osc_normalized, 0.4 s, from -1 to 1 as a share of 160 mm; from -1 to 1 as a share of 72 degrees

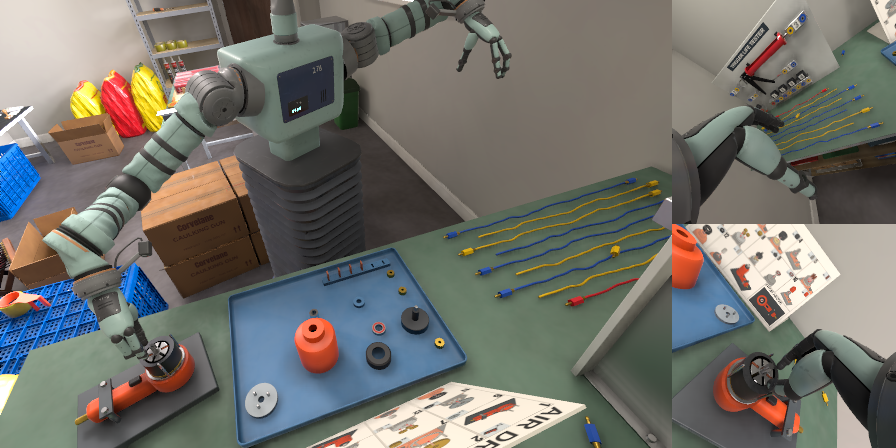R 375 -624 125, 10 -2 -99, 97 -24 10, 9, tips 13 23 104, 13 53 106, 5 37 59. L 455 233 362, 0 0 -100, -100 0 0, 81, tips 13 10 103, 18 -89 104, 3 -90 105. Base. Camera 846 -544 609, -61 47 -64, 67 73 -10

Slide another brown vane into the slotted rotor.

[0.076, 0.406, 0.143, -0.002, 0.012, 0.160, 0.82, 0.000, 0.018, 0.000, 0.000, 0.000, 0.000, 0.002, 0.006, 0.010, -0.001, -0.002, 0.001, 0.000, 0.000, 0.000, -1.00, 0.000, 0.000, 0.000, 0.000, 0.000, 0.000, 0.000, 0.000, 0.000, 0.000, 0.000, 0.000]
